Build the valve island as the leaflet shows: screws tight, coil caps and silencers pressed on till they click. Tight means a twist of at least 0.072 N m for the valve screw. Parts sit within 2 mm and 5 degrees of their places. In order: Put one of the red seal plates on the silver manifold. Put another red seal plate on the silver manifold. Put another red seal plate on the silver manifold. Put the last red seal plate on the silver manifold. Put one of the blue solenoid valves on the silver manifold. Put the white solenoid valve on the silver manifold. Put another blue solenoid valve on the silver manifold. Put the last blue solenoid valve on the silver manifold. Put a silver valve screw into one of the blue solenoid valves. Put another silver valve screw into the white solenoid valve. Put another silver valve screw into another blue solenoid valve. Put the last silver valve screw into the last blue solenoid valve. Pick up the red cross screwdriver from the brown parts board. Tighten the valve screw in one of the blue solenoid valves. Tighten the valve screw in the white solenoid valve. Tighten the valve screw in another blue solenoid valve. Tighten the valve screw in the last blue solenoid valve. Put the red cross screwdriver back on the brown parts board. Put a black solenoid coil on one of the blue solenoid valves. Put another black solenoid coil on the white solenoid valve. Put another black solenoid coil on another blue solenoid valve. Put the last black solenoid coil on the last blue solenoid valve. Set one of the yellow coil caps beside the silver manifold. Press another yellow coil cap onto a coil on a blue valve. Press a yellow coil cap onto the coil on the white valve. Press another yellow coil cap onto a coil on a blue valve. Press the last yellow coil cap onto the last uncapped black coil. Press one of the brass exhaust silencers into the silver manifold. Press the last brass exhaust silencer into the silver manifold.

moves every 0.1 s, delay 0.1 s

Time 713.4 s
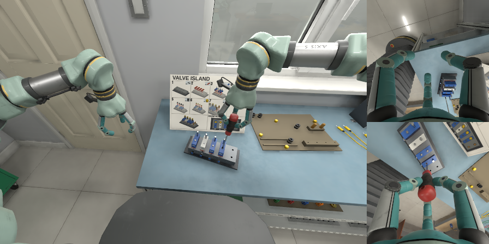C546 R544595341500600500600500503025t500479645i517509645m481510646e603526302 L439604342500600500480500598062t500539647i534481646m466480646e382554302 E505546

R501500496500570500500t498520490i488492494
R501500496500571500500t498520490
R500500497500571500500t498520490
R500500497500571500500t498520490
R499500497500570500500t498520490
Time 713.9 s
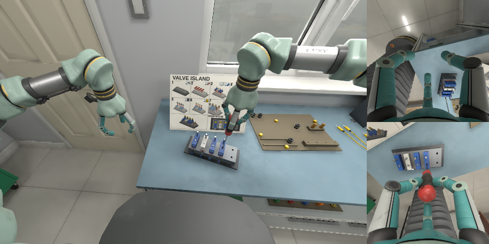C546 R545595341500600500556500417025t500479645i517509645m481510646e604530302 L439604342500600500480500598062t500539647i534481646m466480646e382554302 E505546

R499500497500570500500t498520490
R499500498500570500500t498520490
R499500498500571500500t498520490
R499500499500571500500t498520490
R499500499500571500500t498520490
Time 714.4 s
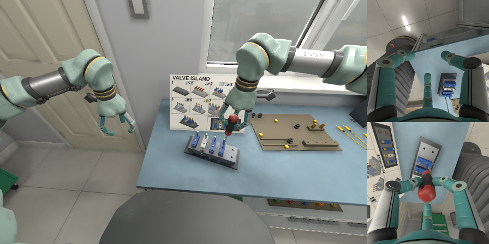C546 R544595340500600500442500419025t500479645i517509645m481510646e604535303 L439604342500600500480500598062t500539647i534481646m466480646e382554302 E505546

R499500500500571500500t498520490e498512504
R499500500500571500500t498520490
R499500501500569500500t498520490
R499500500500562501500t498520490
R500500500500551501500t498520490
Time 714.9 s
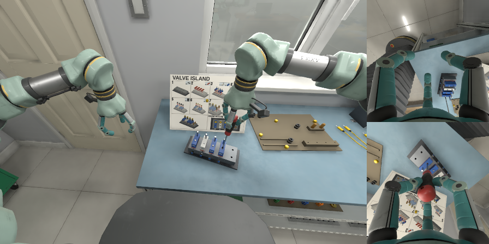C546 R543595340500600500401500516025t500479645i517509645m481510646e604540305 L439604342500600500480500598062t500539647i534481646m466480646e382554302 E505546

R501497499500532500500t498520490
R501494499500512500500t498520490
R501494499500487500500t498520490m522479483
R500495498500467500500t498520490
R501498497500449500500t498520490
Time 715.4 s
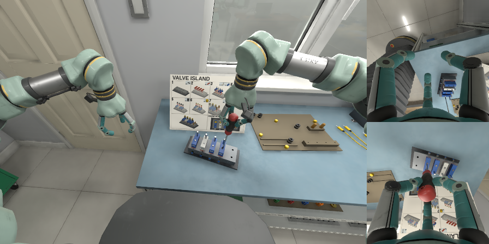C546 R543594340500600499417500555025t500479645i517509645m481510646e604542305 L439604342500600500480500598062t500539647i534481646m466480646e382554302 E505546

R501498497500438500500t498520490
R502499497500432500500t498520490
R502498498500430500500t498520490
R502498498500430500500t498520490
R502498498500430500500t498520490
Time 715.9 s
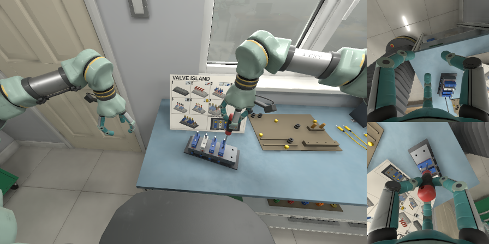C546 R543594340500600499406500465025t500479645i517509645m481510646e604536304 L439604342500600500480500598062t500539647i534481646m466480646e382554302 E505546

R503498499501429500500t498520490
R503499499501429500500t498520490
R503498500501429500500t498520490
R502499500500430500500t498520490
R501498500500430500500t498520490
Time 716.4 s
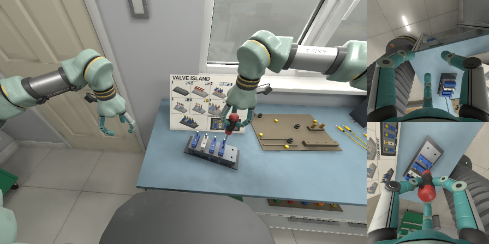C546 R544593340501600500490500401025t500479645i517509645m481510646e604531303 L439604342500600500480500598062t500539647i534481646m466480646e382554302 E505546

R501499500500430500500t498520490
R501498500501430500500t498520490
R501498501501429500500t498520490
R500498501500429500500t498520490
R500499501500429500500t498520490
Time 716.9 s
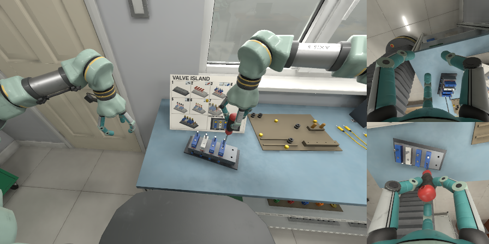C546 R545593341500600501584500446025t500479645i517509645m481510646e603527301 L439604342500600500480500598062t500539647i534481646m466480646e382554302 E505546

R499499500500430500500t498520490i489491494
R499499500501430500500t498520490
R498499499501430500500t498520490
R498498499500432500500t498520490
R499498499500443500500t498520490
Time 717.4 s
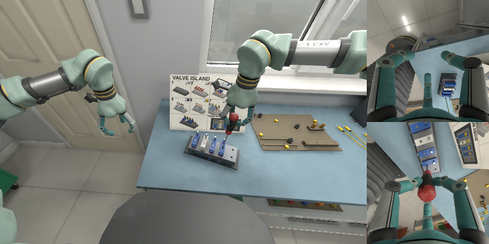C546 R544594342499600500586500551025t500479645i517509645m481510646e602524301 L439604342500600500480500598062t500539647i534481646m466480646e382554302 E505546

R500498499500457500500t498520490
R500499499500476500500t498520490
Rt498520490
R500499499500498500500t498520490
Rt498520490
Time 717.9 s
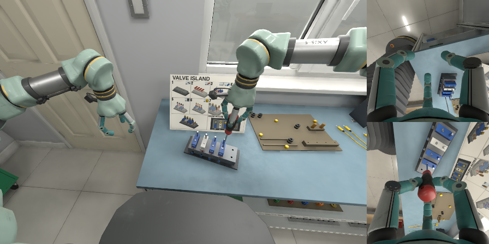C546 R543593342499600500541501591025t500479645i517509645m481510646e601523301 L439604342500600500480500598062t500539647i534481646m466480646e382554302 E505546

Rt498520490
R501498498t498520490
Rt498520490
Rt498520490
R501499498501500500500t498520490
Rt498520490
R501502498t498520490
R501504498500502500500t498520490
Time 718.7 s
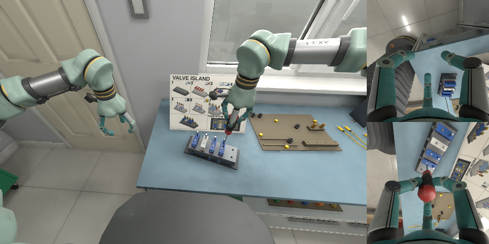C546 R544594341499600500541500591025t500479645i517509645m481510646e601523301 L439604342500600500480500598062t500539647i534481646m466480646e382554302 E505546

R502504498500511500500t498520490
R502501499500524500500t498520490
R502500499500542500500t498520490i488492494
R502500498500558500500t498520490
R502500498500567500500t498520490
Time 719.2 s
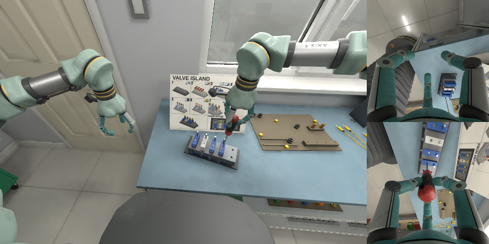C546 R544595341500600501570500571025t500479645i517509645m481510646e602524302 L439604342500600500480500598062t500539647i534481646m466480646e382554302 E505546

R503500498500570500500t498520490
R502500497500570500500t498520490
R502500497501571500500t498520490
R501500496500571500500t498520490m521479484
R501500497500571500500t498520490
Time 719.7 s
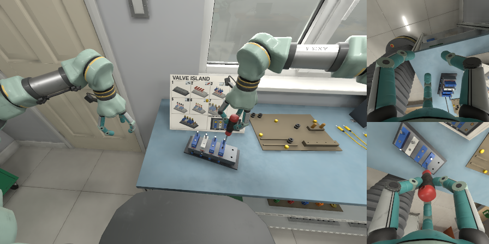C546 R545595341501600501595500470025t500479645i517509645m481510646e603527302 L439604342500600500480500598062t500539647i534481646m466480646e382554302 E505546

R500500497500570500500t498520490
R500500497500570500500t498520490
R499500497500570500500t498520490
R499500497500571500500t498520490
R499500498500571500500t498520490e498509504
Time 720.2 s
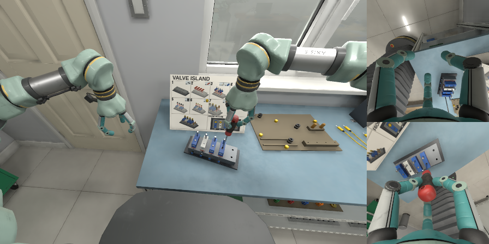C546 R544595340501600500516500401025t500479645i517509645m481510646e604531303 L439604342500600500480500598062t500539647i534481646m466480646e382554302 E505546

R499500498500571500500t498520490
R499500498500570500500t498520490
R498500499500570500500t498520490
R499500499500570500500t498520490
R499500500500571500500t498520490
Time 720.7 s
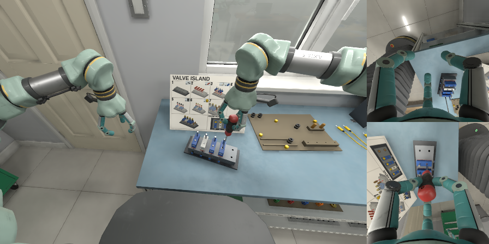C546 R544595340501600499418500442025t500479645i517509645m481510646e604535304 L439604342500600500480500598062t500539647i534481646m466480646e382554302 E505546

R499500500500571500500t498520490
R499500501500569501500t498520490
R500500500500562501500t498520490
R501500500500551500500t498520490
R501497500500532500500t498520490
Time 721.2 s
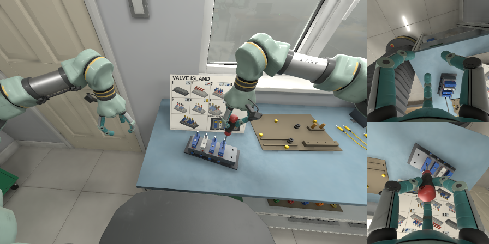C546 R543595340499600499409500542025t500479645i517509645m481510646e604542305 L439604342500600500480500598062t500539647i534481646m466480646e382554302 E505546

R500494499500512500500t498520490
R500494499500488500500t498520490
R501495498500467500500t498520490m522479483
R501497497500449500500t498520490
R501498497500438500500t498520490
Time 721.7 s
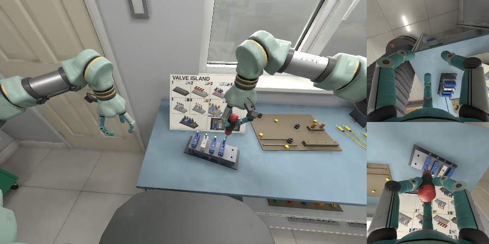C546 R543594340500600499407500537025t500479645i517509645m481510646e604541305 L439604342500600500480500598062t500539647i534481646m466480646e382554302 E505546

R501498497500432500500t498520490
R502498497500430500500t498520490
R502498497500429500500t498520490
R503499498500430500500t498520490
R503499499500430500500t498520490
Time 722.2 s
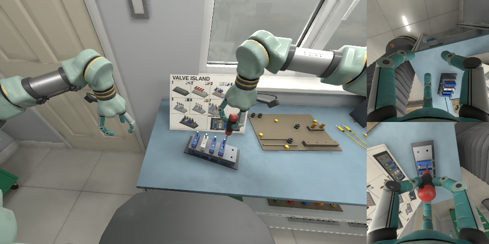C546 R544594340500600499423500436025t500479645i517509645m481510646e604535304 L439604342500600500480500598062t500539647i534481646m466480646e382554302 E505546

R503499499501430500500t498520490
R502498499501429500500t498520490
R502498500501429500500t498520490i489491494
R502498500500430500500t498520490
R502498500500430500500t498520490
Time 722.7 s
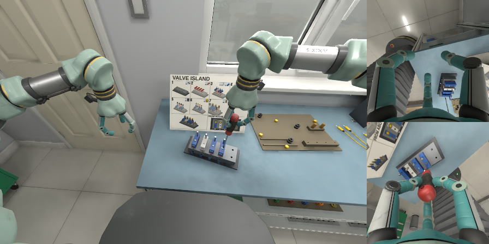C546 R544594340501600500523500403025t500479645i517509645m481510646e604530302 L439604342500600500480500598062t500539647i534481646m466480646e382554302 E505546

R501499500500430500500t498520490
R501498501501429500500t498520490
R500499501501429500500t498520490
R500498501501429500500t498520490
R499499500500430499500t498520490
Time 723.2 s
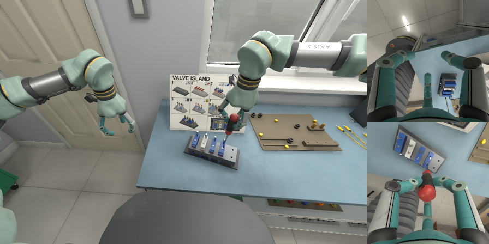C546 R545594341500600501597500477025t500479645i517509645m481510646e603527301 L439604342500600500480500598062t500539647i534481646m466480646e382554302 E505546

R499498500500430500500t498520490
R499499500500430500500t498520490
R499498500500432500500t498520490
R499499499500443500500t498520490
R499498499500457500500t498520490
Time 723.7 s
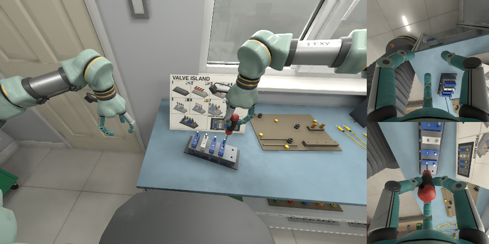C546 R544594341499600501573500569025t500479645i517509645m481510646e602524301 L439604342500600500480500598062t500539647i534481646m466480646e382554302 E505546

R500499499500476500500t498521490
Rt498521490
R501499498t498521490
Rt498521490i489492494
R500498498500500500500t498521490
Rt498521490
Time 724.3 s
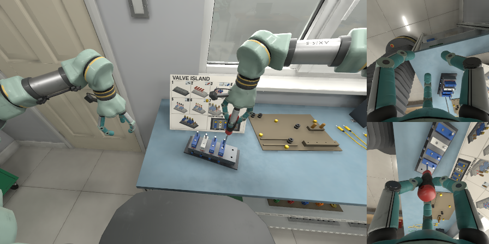C546 R544594341499600500541500591025t500478646i517509645m481509646e602523301 L439604342500600500480500598062t500539647i534481646m466480646e382554302 E505546

Rt498521490
Rt498521490
R500499499t498521490
Rt498521490
R499502499t498521490
R500504499500501500500t498521490
R501504499500511500500t498521490
R502501499500524501500t498521490
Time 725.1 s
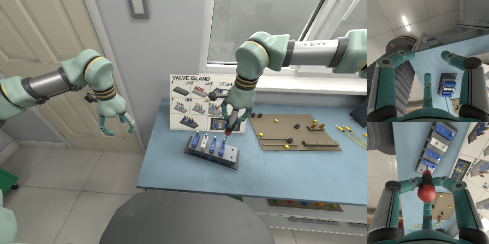C546 R543595341499600500542500591025t500478646i517509645m481509646e601523302 L439604342500600500480500598062t500539647i534481646m466480646e382554302 E505546

R502500499500543501500t498521489
R502500499500557501500t498521489
R502500499500567500500t498521490
R503500498500570500500t498521490m521479484
R502500497500571500500t498521489
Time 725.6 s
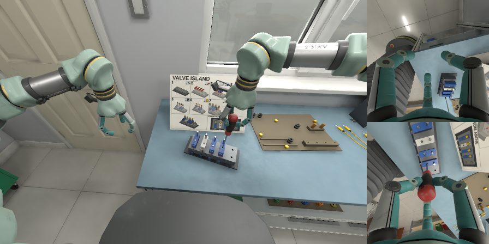C546 R544595342499600501594500535025t500478646i517509645m481509645e602526302 L439604342500600500480500598062t500539647i534481646m466480646e382554302 E505546

R502500497500570500500t498521489
R502500497500570500500t498521489
R502500497500570500500t498521490
R501500497500571500500t498521490
R500500497500571500500t498521490
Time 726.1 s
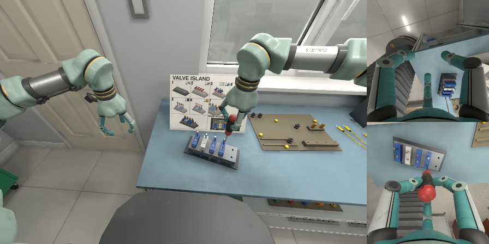C546 R545595341500600501581500441025t500479646i517509645m481509645e604529302 L439604342500600500480500598062t500539647i534481646m466480646e382554302 E505546

R500500497500571500500t498521489
R499500497500571500500t498521489
R499500497500570500500t498521489
R499500497500570500500t498521489
R499500498500570500500t498521490e498510504
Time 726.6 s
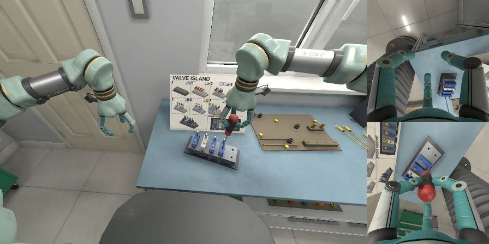C546 R544595340501600500482500402025t500478645i517509645m481509645e604533303 L439604342500600500480500598062t500539647i534481646m466480646e382554302 E505546

R499500498500571500500t498521490
R499500499500571500500t498521490
R499500499500571500500t498521489
R499500500500571500500t498521489
R499500500500569500500t498521489
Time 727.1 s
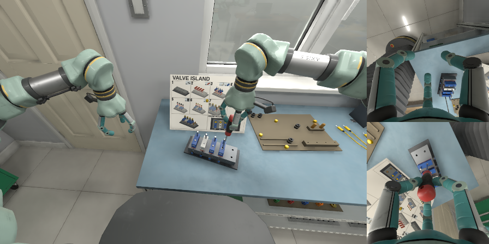C546 R543595340501600499401501483025t500478646i517509645m481509645e604538304 L439604342500600500480500598062t500539647i534481646m466480646e382554302 E505546

R499500500500562500500t498521489
R500499500500551500500t498521489
R500496500500532500500t498521489
R500494499500512501500t498521489
R500494498500487500500t498521489
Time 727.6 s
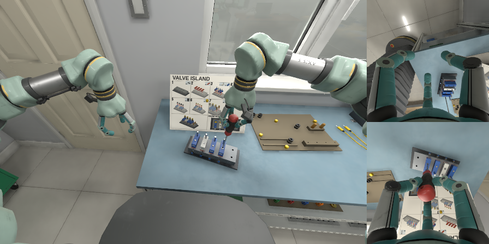C546 R543595340500600499418501557025t500478646i517509645m481509646e603543305 L439604342500600500480500598062t500539647i534481646m466480646e382554302 E505546

R501495497500467500500t498521489
R501497497500449500500t498521489
R501498498500438500500t498521489
R502499498500432500500t498521489
R503498498500430500500t498521489
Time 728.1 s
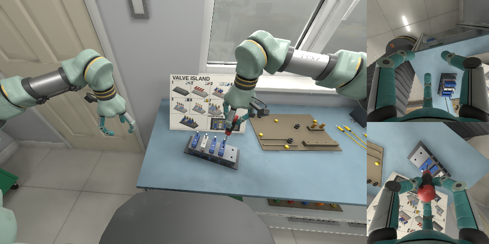C546 R543594340501600499400501498025t500478646i517509645m481509646e603539305 L439604342500600500480500598062t500539647i534481646m466480646e382554302 E505546

R503498498500430500500t498521489
R503498498501430500500t498521489
R502499499501430500500t498521489
R502499499500429500500t498521489
R502498500500429500500t498521489
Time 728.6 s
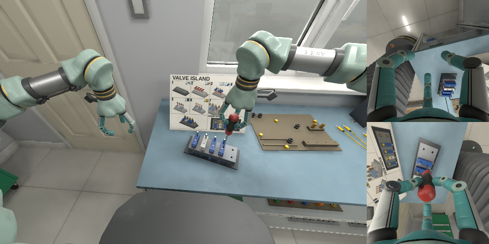C546 R544594340501600500447501415025t500478646i517509645m481509646e604533303 L439604342500600500480500598062t500539647i534481646m466480646e382554302 E505546

R502498500500429500500t498521489
R502498501501430500500t498521489
R501498501501430500500t498521489
R501499501500430500500t498521489
R500499501500429500500t498521489
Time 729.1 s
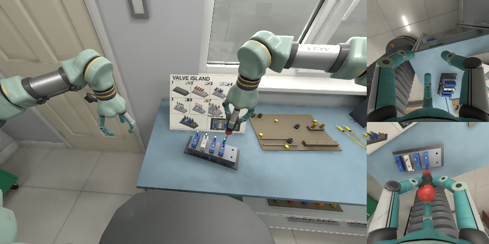C546 R544594341500600501562501422025t500478646i517509645m481509646e604529302 L439604342500600500480500598062t500539647i534481646m466480646e382554302 E505546

R500499500500430500500t498521489
R499498500501430500500t498521489
R499498500501430500500t498521489
R499498500501429500500t498521489
R499499499500429500500t498521489
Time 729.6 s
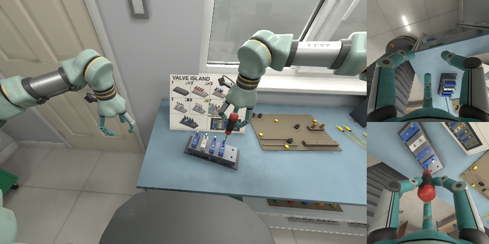C546 R544594341499600501598501520025t500478646i517509645m481509646e603526301 L439604342500600500480500598062t500539647i534481646m466480646e382554302 E505546

R498499499500431500500t498521489
R499499499500443499500t498521489
R499498499500458500500t498521489
R500498498500476500500t498521489
Rt498521489
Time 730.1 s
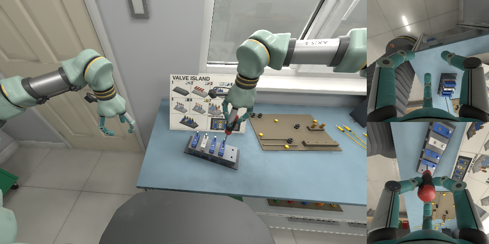C546 R543594342499600500545501589025t500478646i517509645m481509646e601523301 L439604342500600500480500598062t500539647i534481646m466480646e382554302 E505546

Rt498521489
Rt498521489
Rt498521489
Rt498521489
Rt498521489
Rt498521489
R501499499t498521489
R501500500t498521489
R501502500t498521489
R501504499500502500500t498521489
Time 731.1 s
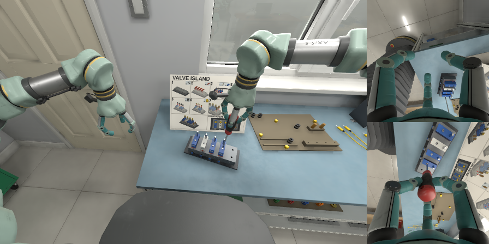C546 R543594342499600500541501591025t500478646i517509645m481509646e601523301 L439604342500600500480500598062t500539647i534481646m466480646e382554302 E505546

R501504499500511500500t498521489
R501502498500524500500t498521489
R502500498500542500500t498521489m521480485
R503500498500558500500t498521489
R503500498501567501500t498521489
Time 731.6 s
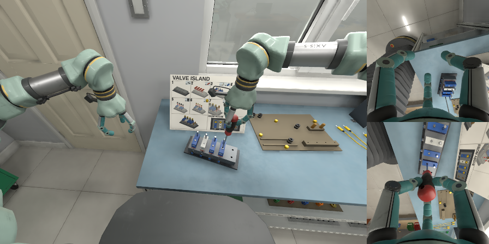C546 R544595342499600500570501572025t500479645i517509645m481510646e602525302 L439604342500600500480500598062t500539647i534481646m466480646e382554302 E505546

R503500497501570500500t498521489
R502500497500570500500t498521489
R501500497500571500500t498521489
R501500497500571501500t498521489
R501500496500571500500t498521489
